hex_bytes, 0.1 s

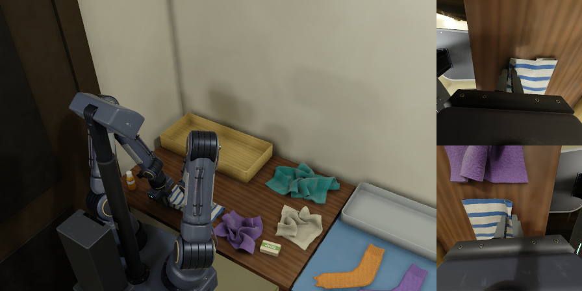R -140 1355 1234, 10 99 14, -56 17 -81, 12. L -287 1356 1328, 10 98 14, 56 -17 81, 9. Base. Camera 1376, -3 63 78, 100 5 0

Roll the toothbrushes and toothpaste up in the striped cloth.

8008088037F77FD801D1B7FE7F7802800800800D21800800800
